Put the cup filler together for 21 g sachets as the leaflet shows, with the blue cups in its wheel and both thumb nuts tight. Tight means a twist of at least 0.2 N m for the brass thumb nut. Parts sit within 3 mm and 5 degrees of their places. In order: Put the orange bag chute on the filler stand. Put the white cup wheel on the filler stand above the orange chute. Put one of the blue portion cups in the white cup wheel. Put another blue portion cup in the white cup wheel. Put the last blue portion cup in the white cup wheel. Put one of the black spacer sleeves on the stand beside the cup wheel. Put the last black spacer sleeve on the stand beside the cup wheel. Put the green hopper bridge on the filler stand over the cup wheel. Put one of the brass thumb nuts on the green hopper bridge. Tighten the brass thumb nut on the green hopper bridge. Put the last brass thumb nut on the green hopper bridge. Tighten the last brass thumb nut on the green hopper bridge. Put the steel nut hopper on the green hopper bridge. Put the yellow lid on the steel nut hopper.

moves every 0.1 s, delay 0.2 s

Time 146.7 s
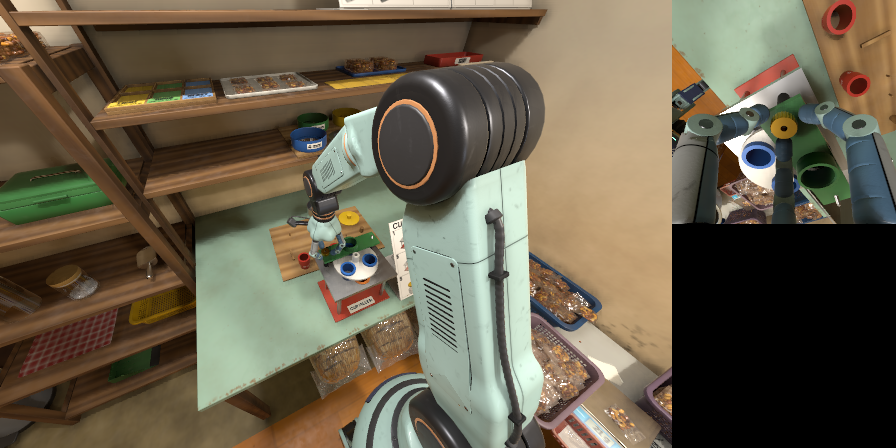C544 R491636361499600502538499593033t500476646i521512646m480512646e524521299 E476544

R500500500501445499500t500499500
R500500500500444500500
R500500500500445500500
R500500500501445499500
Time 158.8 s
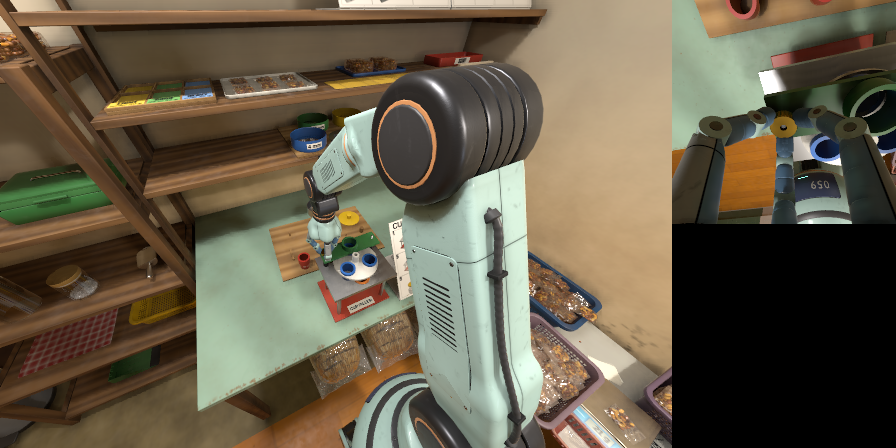C544 R491637361499600501587502451019t500482647i515510646m485509646e524521300 E476544

R499500501500511500500
hold
Rm517483487
R499500501500498500500t500514493i487489492m514488491
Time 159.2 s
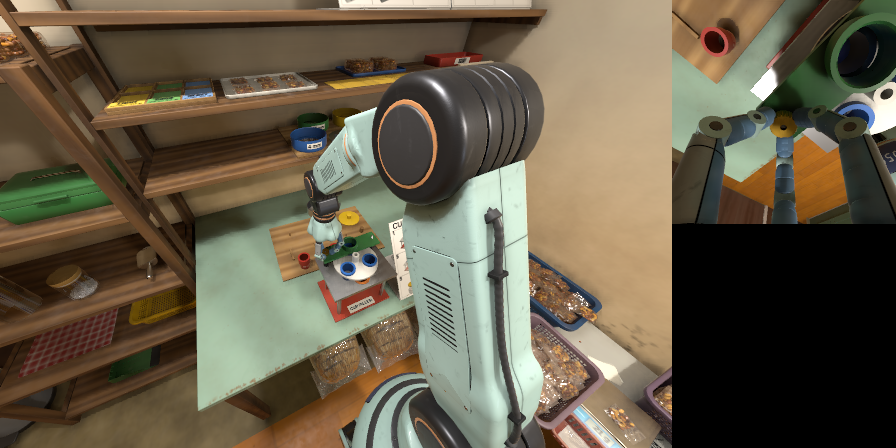C544 R491637361498600501562502422019t500482647i515509646m486509646e524521300 E476544

R499500501500495500500t500505498i495496498m505495498
R499500501501489500500t500499500i501500500m499501500
R499500501501472500500t500497500i503501500m497502500
R499500501501454500500t500495500i505501500m496502500
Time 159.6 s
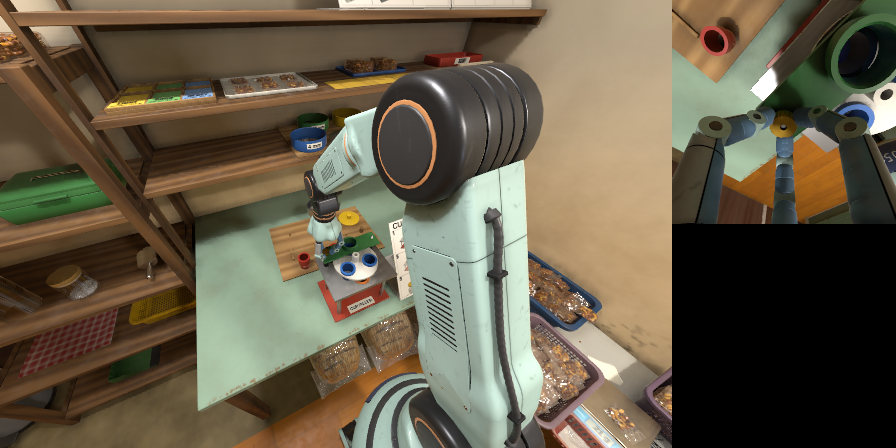C544 R491636361499600501566502425021t500481647i515510646m485510646e524521299 E476544

R499500501501447499500t500493500i506501500m494503500
R500500500501446499500t500496500i505501500m495502500
R500500500501444500500i502501500m497501500
R500500500500445500500
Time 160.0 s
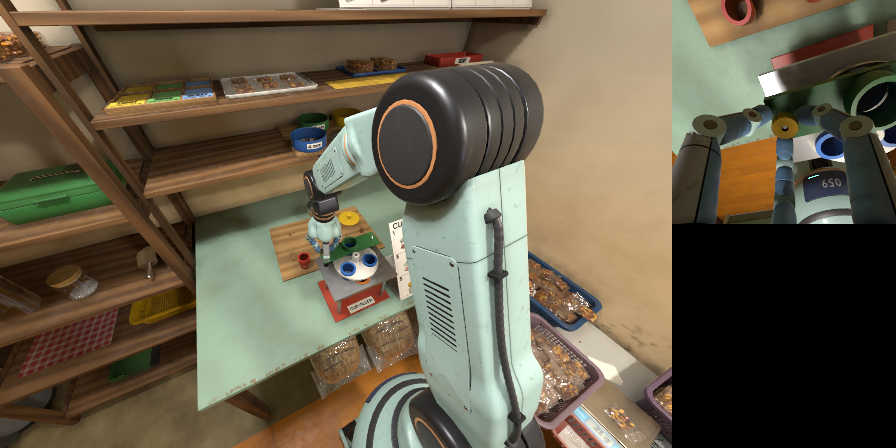C544 R491636361499600502598501483032t500475647i520512646m480512647e524521299 E476544

R500500500501445499500
R500500500501446500500
R500500500501446500500
R501500500501446500500
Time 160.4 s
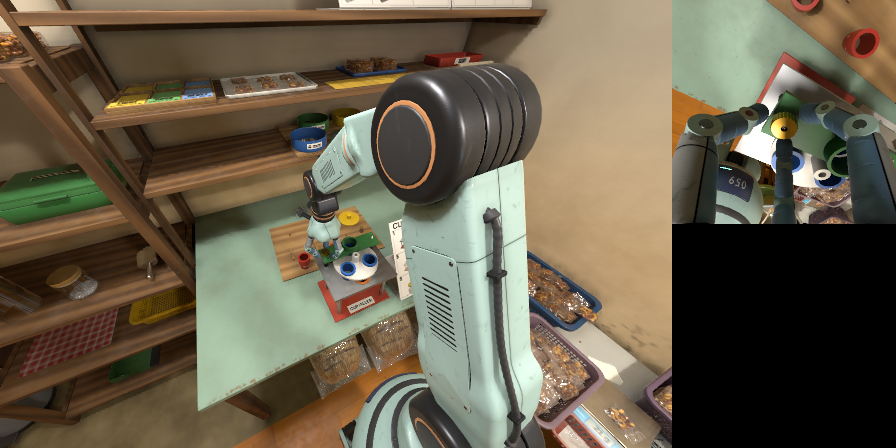C544 R491636361499600502579500561035t500475647i522513647m478513646e524521299 E476544

R500500500501445499500
R500500500501445499500
R500500500500446499500
R500500500500445499500
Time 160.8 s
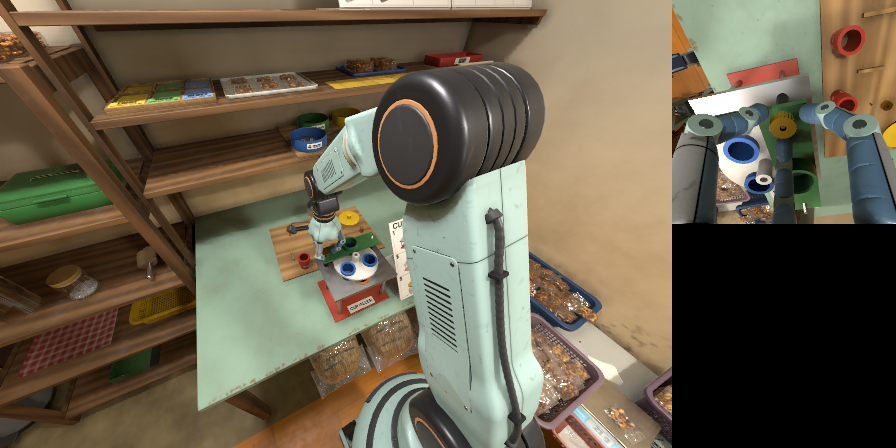C544 R491636361499600502509498600035t500475647i522513647m478513646e524521299 E476544

R500500500501445500500
R500500500501445500500
R500500500501446499500
R500500500501445499500
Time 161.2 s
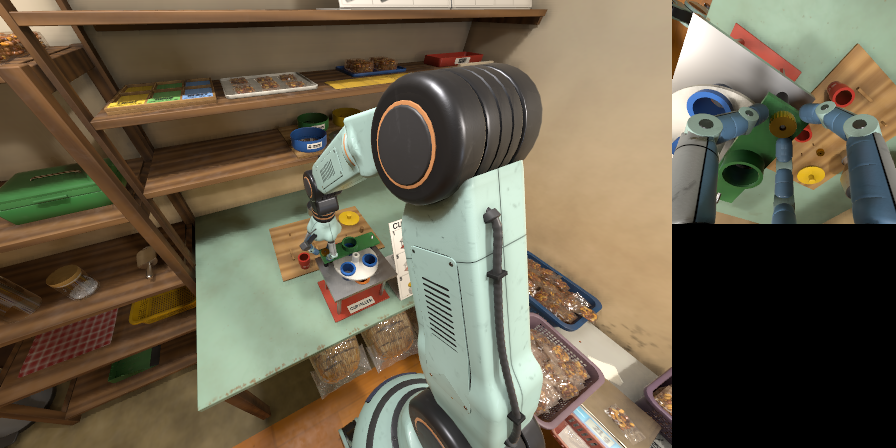C544 R491636361498600501433498574035t500475647i522513647m478513646e524521299 E476544

R500500500501446500500
R500500500501445500500
R500500500501446499500
R500500500501445499500
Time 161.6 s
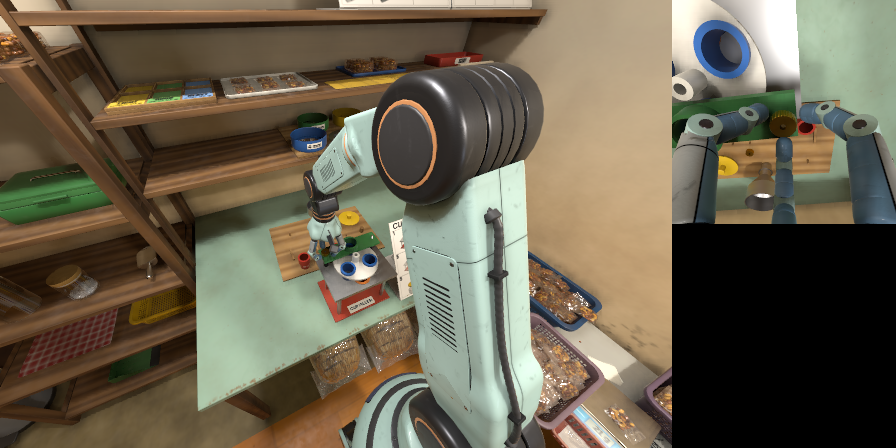C544 R491636361498600502400498500035t500475647i522513647m478513646e524521299 E476544

R500500500501445499500
R500500500501445499500
R500500500501445500500
R500500500500445500500
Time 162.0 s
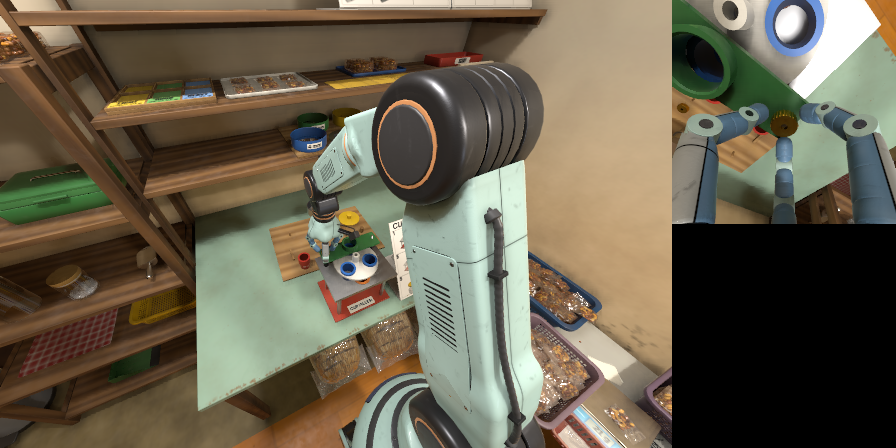C544 R491636361499600502433500426035t500475647i522513647m478513646e524521299 E476544

R500500500501446499500
R500500500501450500500
R500500500501469500500
hold
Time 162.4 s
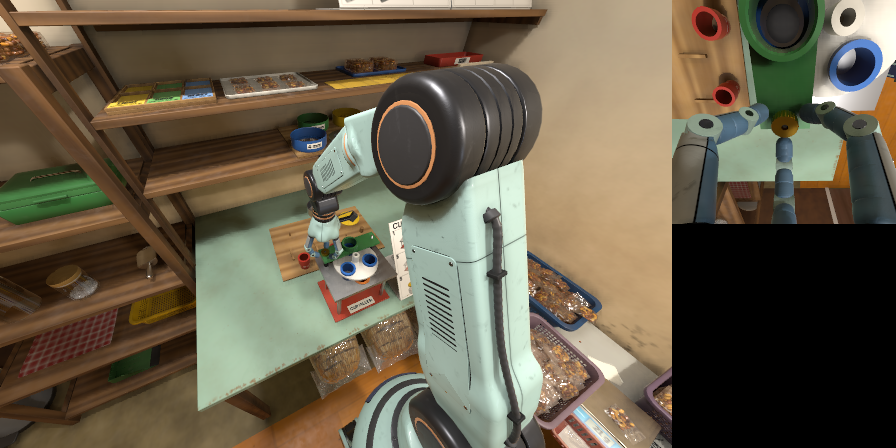C544 R491636361499600501509501400035t500475647i522513647m478513646e524521299 E476544

R500500500500499500500
hold
Rt500506499i496498500m504497500
R500500500500504500500
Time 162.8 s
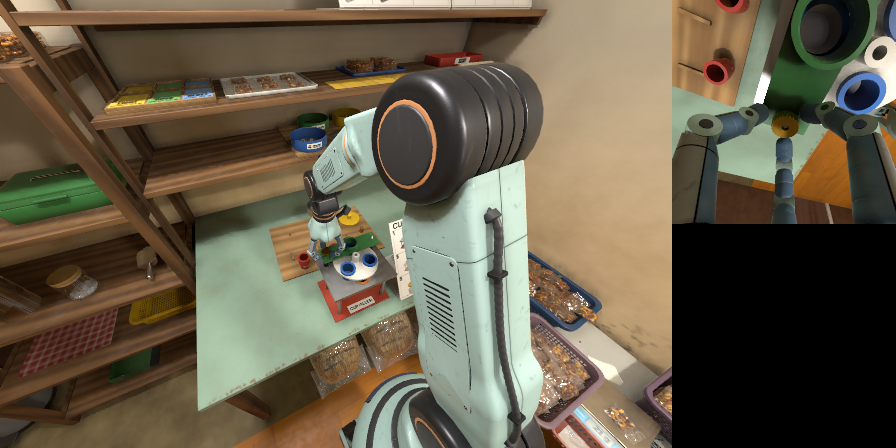C544 R491636361498600501527502404035t500475647i522513647m478513646e524521299 E476544

R500500500500511500500t500506500i496498500
R500499500499528500500t500505500i496497500m504498500
R500499500499545500500t500504500i500499500m504498500
R500500500499553500500t500501500m504498500
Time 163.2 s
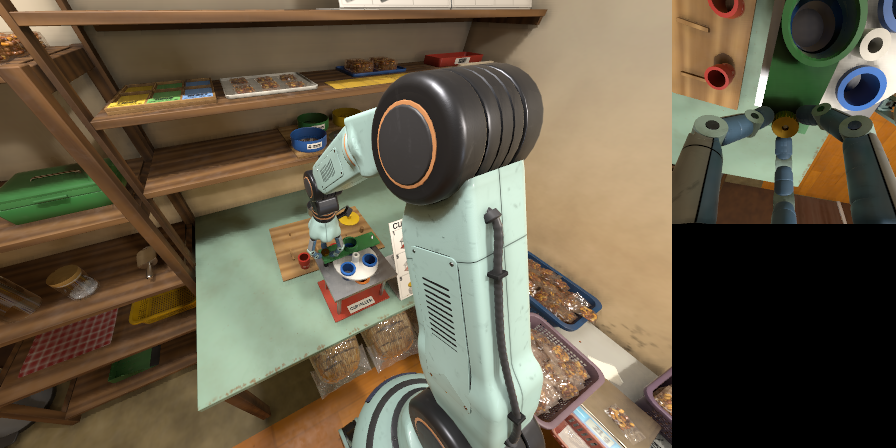C544 R491636361499600501506501400025t500481647i519511647m482510647e524521299 E476544

R500500499499555501500t500504498i494498497m505497497
R500500499499555501500t500511495i485493493m511493493
R500500499499556500500t500518491i478489488m518489489
R500500499499554500500t500519490i478488487m519489488
